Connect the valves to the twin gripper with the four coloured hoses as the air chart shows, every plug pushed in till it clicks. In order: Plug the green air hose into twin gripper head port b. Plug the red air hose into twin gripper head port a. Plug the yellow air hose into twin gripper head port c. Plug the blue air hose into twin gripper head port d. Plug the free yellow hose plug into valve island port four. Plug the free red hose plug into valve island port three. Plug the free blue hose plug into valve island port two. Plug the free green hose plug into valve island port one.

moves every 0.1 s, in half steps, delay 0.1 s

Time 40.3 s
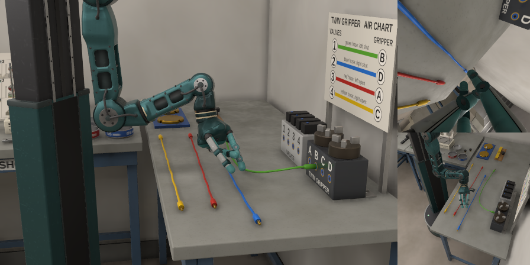C516 R519613568541559430530419449031t500535635i516509662m485509661e438584601

R460510479500540500500
R465512481500540500500
R472512483502540499500
R479512487502538499500
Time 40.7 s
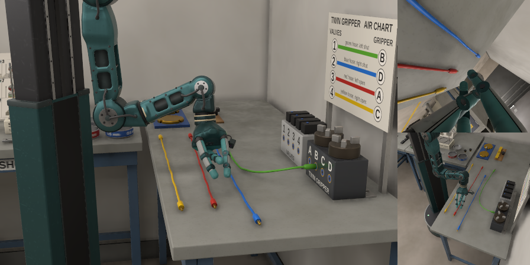C516 R511615564519560422514420442031t500535635i516509662m485509661e438584601

R484510490500534500500
R489506493500524500500
R494504495500514500500
hold
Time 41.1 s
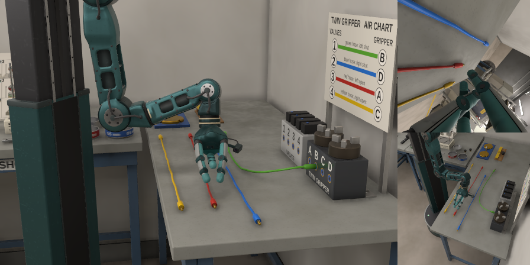C516 R507617562502560420501420440031t500535635i516509662m485509661e442584600

R500502500500502500500
R500500500
hold
R500500500
R500510500
R498520501501502502500
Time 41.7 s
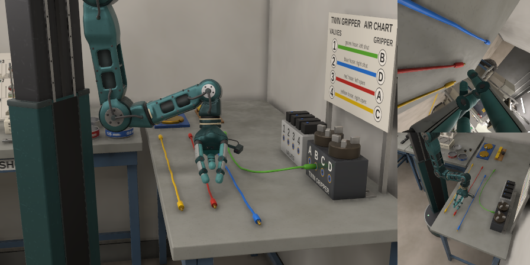C516 R507618562501560420500420440031t500535635i516509662m485509661e442584600

R499526502
R501528502
R500530500
R500532500502500499500
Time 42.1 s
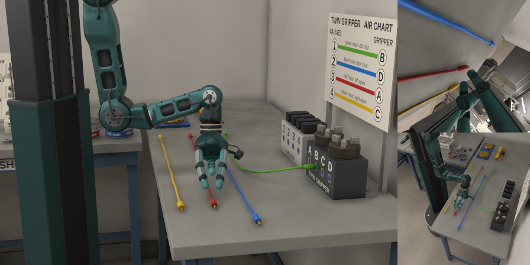C516 R507622562499560420500420440031t500535635i516509662m485509661e442584600

R500530500
R500524500
R500516500
R500512500
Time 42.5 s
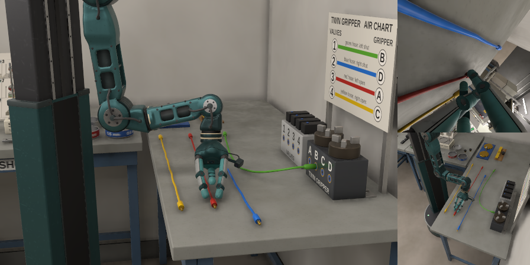C516 R507628562499561420500420439031t500535635i516509662m485509661e442584600

hold
hold
hold
Ri506503501m495503500
Ri504503500m502499499
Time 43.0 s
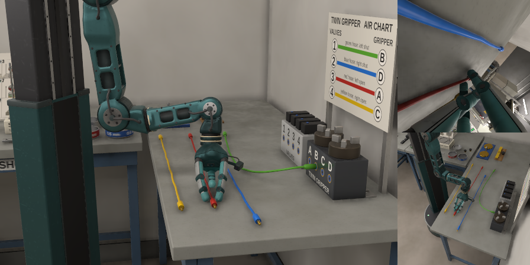C516 R507630562500561421500421439031t500535635i516509662m485509661e441584600

Ri496498499m511494496
Ri489494497m514492495
Ri488493496m513493494
Ri493496497m513492493
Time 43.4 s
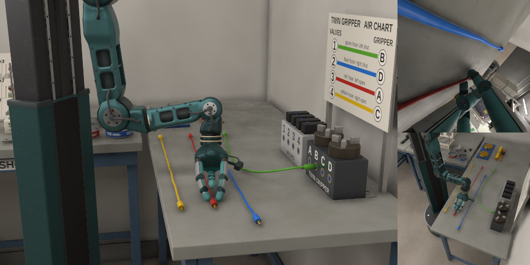C516 R507630562500561420500420439025t500535635i514508661m490506659e441584600

Ri495497498m513492493
Ri493496497
hold
hold
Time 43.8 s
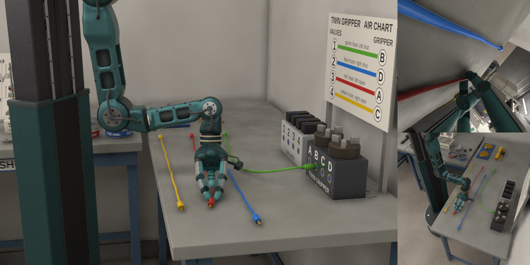C516 R507630562499560420500420440022t500535635i512507660m493504658e441584600

Ri492496497m513493493
hold
hold
hold
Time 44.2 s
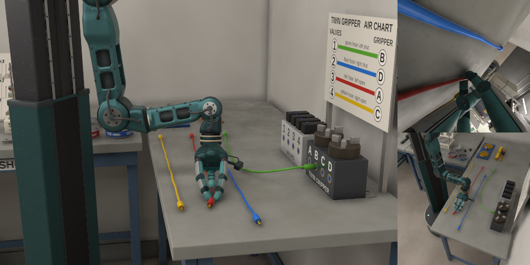C516 R507630562499560420500420440021t500535635i512507660m493504657e441584600

R501502502500498500500
R498500501500494500500
R498494501500486500500
R496486501500476500500
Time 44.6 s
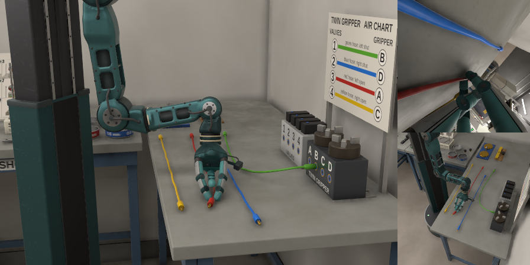C516 R507630562501560420501420440021t500535635i512507660m493504657e441584600

R494478502500466500500
R497472505500460500500
R503466510500460500500
R513464517500460500500
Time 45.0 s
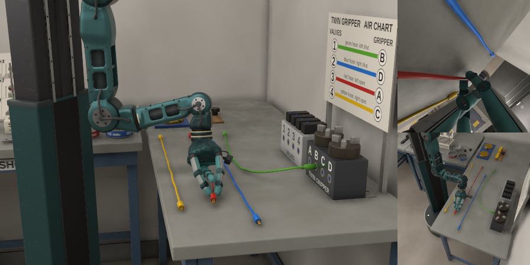C516 R507626563518561423514420441021t500535635i512507660m493504657e433584601

R522462523500458500500
R530466529500458500500
R535470531500460500500
R537478533500460500500
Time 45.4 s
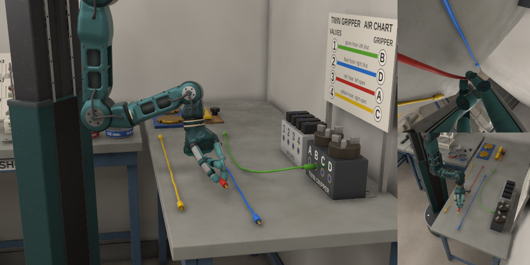C516 R511618567540561432531421448021t500535635i512507660m493504657e429584601

R540482534499460498500
R542486535499460498500
R542490535500460500500
R542494535500458500500
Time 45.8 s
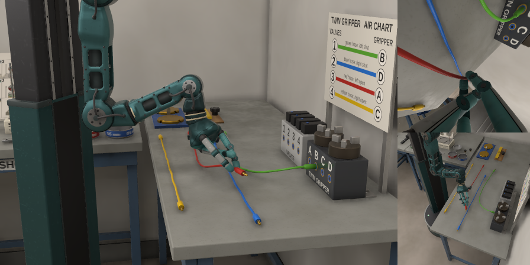C516 R520614575559560446544420459021t500535635i512507660m494504657e431584601

R543496533500458500500
R545500532500460500500
R545502532500460500500
R545504532500460500500
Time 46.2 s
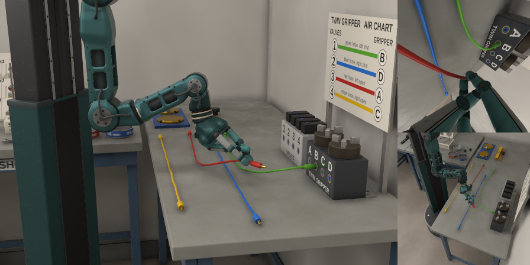C516 R530613582572560465554420474021t500535635i512507660m494504657e435584601

R547506530500460500500
R548510527500458500500
R547514525500458500500
R544514522502460499500
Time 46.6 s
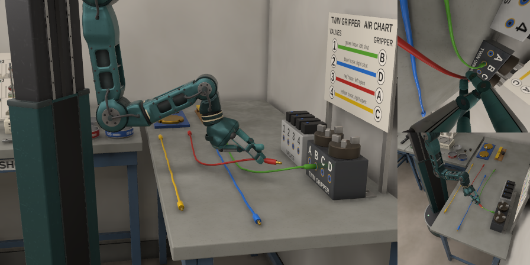C516 R540615589579560488560420491021t500535635i512507660m494504657e442584600

R541512517502460499500
R536512510500458500500m512493493
R533512505500460500500
R528510502500462500500
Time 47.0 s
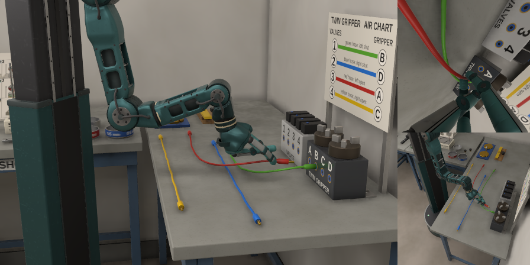C516 R548617594579560512560420508021t500535635i512507660m494504657e450583598

R523506499500466500500m513493493
R514504498500474500500
R508502498500484500500
hold
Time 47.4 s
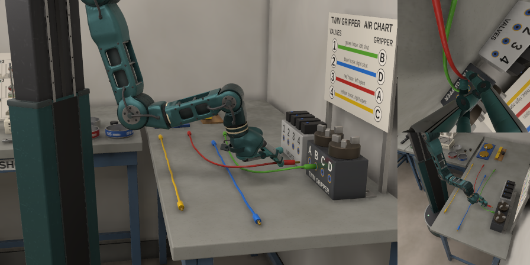C516 R553619594574560530556420522021t500535635i512507660m494503657e457581596

hold
R500500500
hold
R502500501
R507500502499500498500
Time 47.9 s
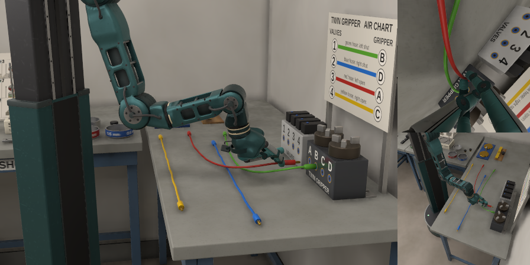C516 R553619594573560532555420524020t500535635i512507660m494503657e458581595

R513500502501500496500
R516500504500500494500
R518500503500500494500
R518500503
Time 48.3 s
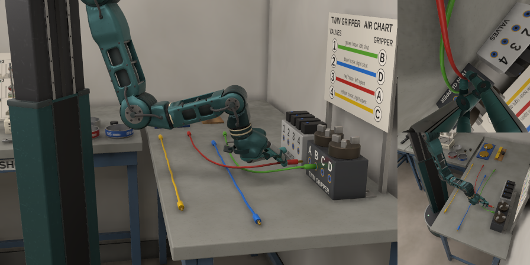C516 R556619595575558532553419524020t500535635i512507660m494503657e459581595

R518498503
R516500504
R515500502
R515500502
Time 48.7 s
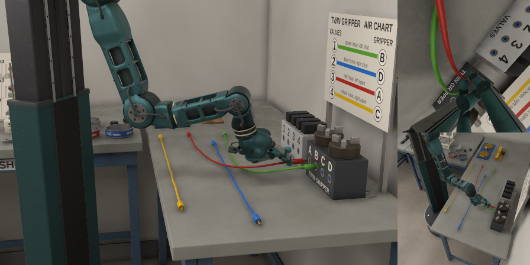C516 R559619595575557532552418524020t500535635i512507660m494503657e461580595

R515498502
R516498504
R520498502
R518498503
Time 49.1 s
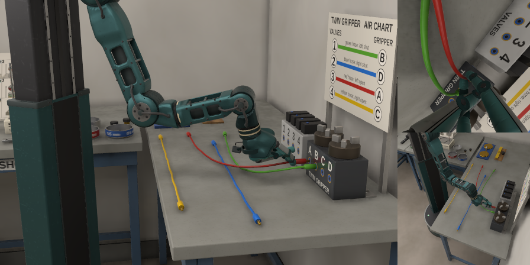C516 R562619596575557532552418524020t500535635i512507660m495503656e464579595

Ri490494496m512493493
Ri487493494
hold
R509498503i488493495
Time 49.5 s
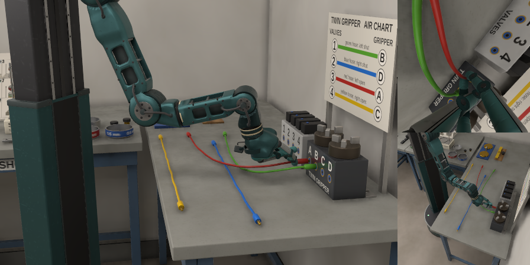C516 R563619596575558532552418524019t500535635i511507660m495503656e465579595

R518496505
R527494506
R533492507
R540490507501500496500
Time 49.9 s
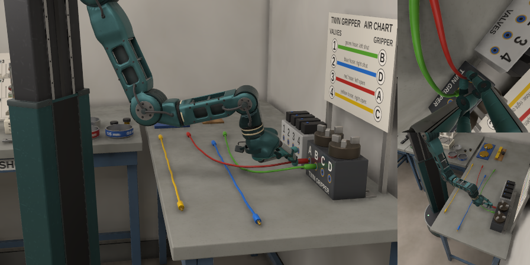C516 R564619596575558532553419524020t500535635i512507660m496502656e466578595

R545490509m509495495
R549490510i491495497
R549488510
hold
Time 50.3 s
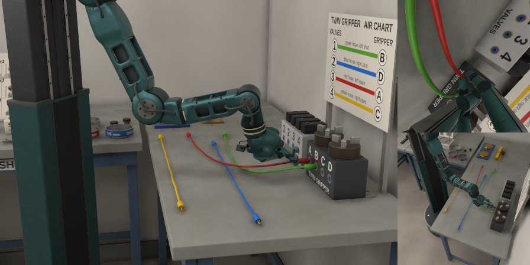C516 R564619596574559533554419524019t500535635i512507660m496502655e468578594

R543490510
R534492508
R521494506
R505498503
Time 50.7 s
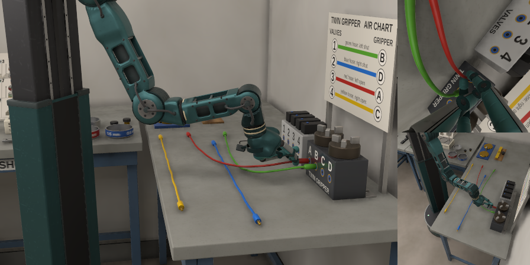C516 R564619596574559533554419524019t500535635i513507661m496502655e468578594

R494498502
R485500500
R487500500
R490500501m507496496
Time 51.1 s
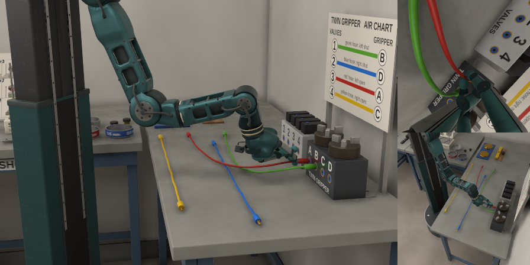C516 R563619596576557532552418524020t500535635i513508661m496502656e465579595

R493498498
R495500497
R498500499
R511498501
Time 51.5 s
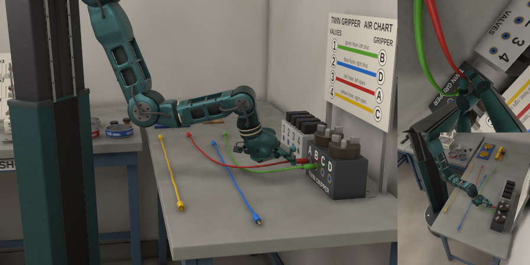C516 R563619596576557533551418524020t500535635i513507661m496502656e464579595

R524496503
R535492506m506497497
R540492509i492495497
R546490507i492496497
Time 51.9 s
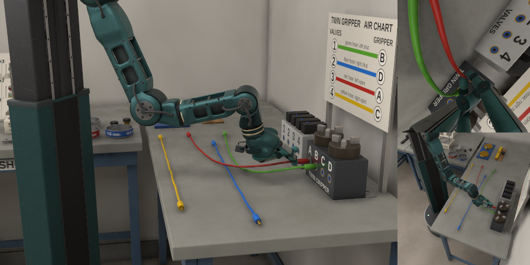C516 R564619596575558533553418524018t500535635i513507661m498501654e467578594

R549492508m502499499
R543494510i489494497
R536494514
hold
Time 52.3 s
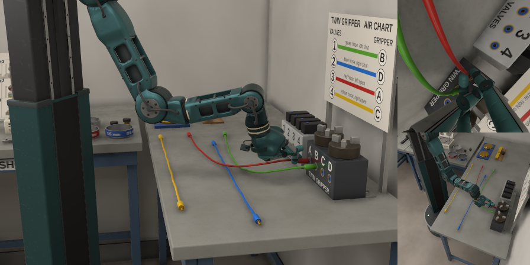C516 R568618595575558532553418524030t500535635i520512663m510494646e470577594

R526496515
R519498515
R510500514
R495502510
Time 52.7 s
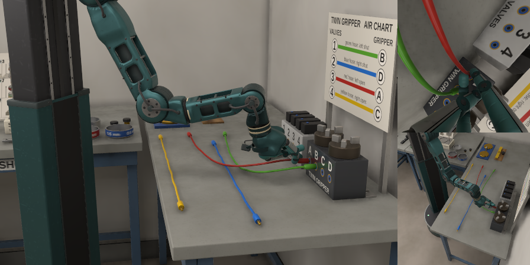C516 R568618595575558533552418524031t500536635i520511663m510494646e470577594

R479506506
R472506504
R471504501m498502501
R481502500i491496497m504499498
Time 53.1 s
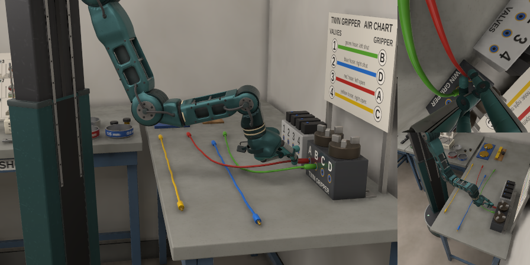C516 R565619596576557533551418524019t500535635i515509662m500500654e466579595

R487502498i494497498m501499500
hold
hold
Rm501499499
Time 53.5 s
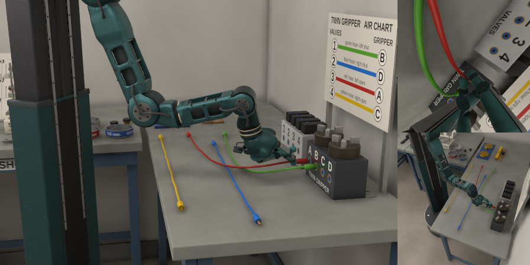C516 R563619596576557533551418524021t500535635i514508662m496502656e464579595

Rm500500499
R500500500
R513498502m501499500
R526496504
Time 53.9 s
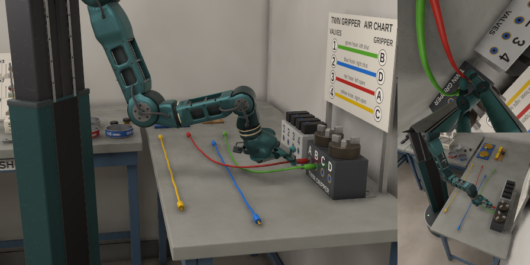C516 R563619596576557532552418524022t500535635i514508661m495503656e464579595

R537492505m499501501
R544490507m496502502
R552488511
R550490514m497501501
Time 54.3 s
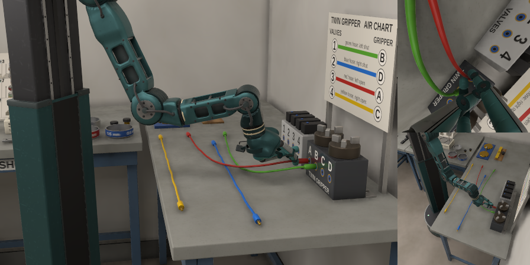C516 R565619595575558532553418524023t500535635i518510662m497502655e468578594

R525502507
R507500502i497498499m503498499
R502500499
R502502499
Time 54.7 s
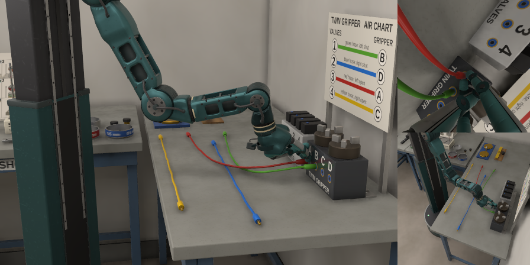C516 R572617597576557533551418524022t500535635i512507661m492504657e473576594

R496504499i497498499m501499499
R485506498m500499500
R467510495m500499500
R451512492m501498499
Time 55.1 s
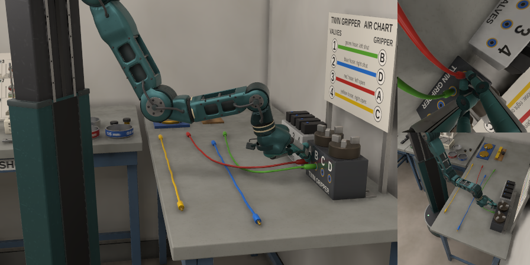C516 R571617597576556533551417524022t500535635i512507661m492505658e472576594

R451510492i496498499m502497499
R464508492
R480504496
hold
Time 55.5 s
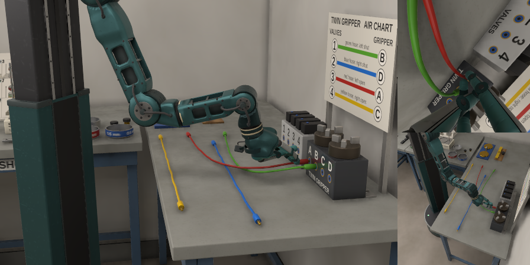C516 R563619596576557533551418524022t500535635i511506661m492505658e464579595

hold
hold
hold
hold
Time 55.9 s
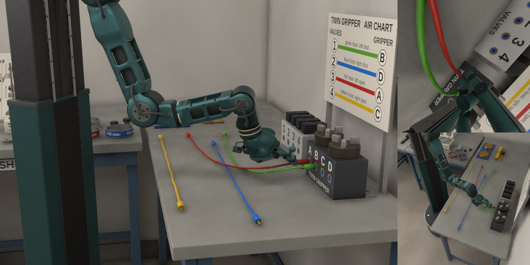C516 R562619596576557533551418524021t500535635i511506661m493504658e463580595

Ri506503501m494503501
hold
Ri506503501m494503501
Ri506503501m494503500
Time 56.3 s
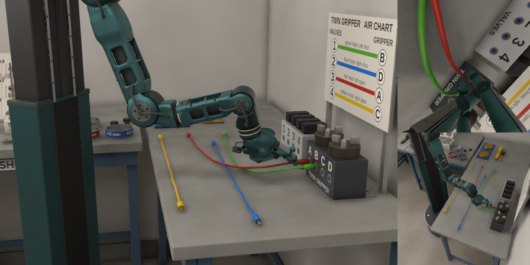C516 R562619596576557533552418524027t500535635i515509662m488507658e463580595

Ri506503500m494503500
Ri506503500m494503500
Ri506503500m494503500
Ri506503500m494503500
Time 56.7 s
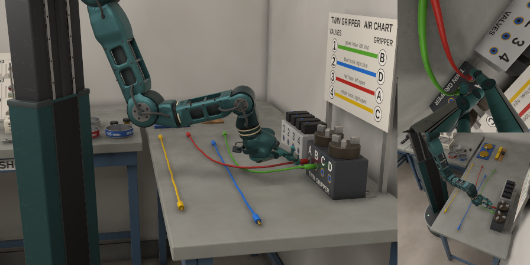C516 R562619596576557532552418524037t500535635i521512662m482510658e463580595

Ri506503500m494503499
Ri506503499m494503499
Ri506503499m497502499
Ri506503499m500500498
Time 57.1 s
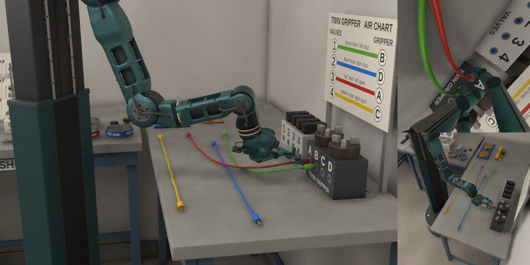C516 R562619596576557533552418524047t500535635i528516661m476514657e463580595

R500500500500502500500i494496501m506496503
R499494502501510502500i488493501m509495505
R499486504499518502500
R498482507499524504500i493496500
